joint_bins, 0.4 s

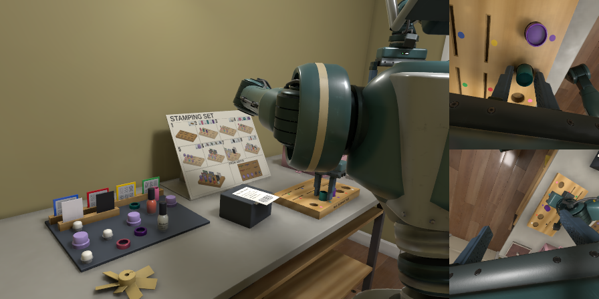R joints 132 23 -101 89 -52 97 -115, 411 -69 379, 0 0 -100, 0 100 0, 110. L joints 93 20 -111 87 -87 70 27, 483 64 47, 1 0 -100, -64 -77 0, 34. Torso joints 371. Base. Camera -482 317 414, 97 8 -24, 9 -99 5

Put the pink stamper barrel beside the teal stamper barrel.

128 128 128 128 128 128 128 255 139 138 133 140 135 138 128 79 128 128 128 128
